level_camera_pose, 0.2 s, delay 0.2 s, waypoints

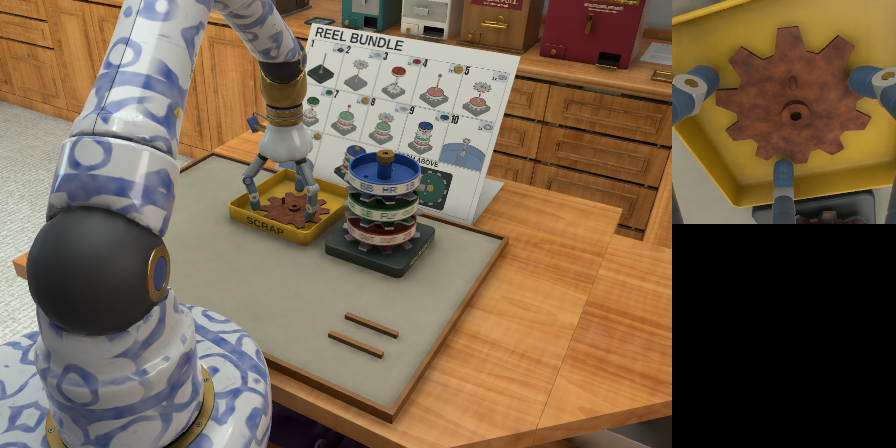R -79 536 947, 0 100 0, 98 0 22, 97, tips 0 -56 147, 49 28 147, -49 28 147. Base. Camera 572, 0 53 85, 100 -1 0
R480634487500600500598500522097t500500500i500500500m500500500 B500500500

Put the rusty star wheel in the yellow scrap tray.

R480620485500600500598500521124t500484500i513508500m487508500 B501500500
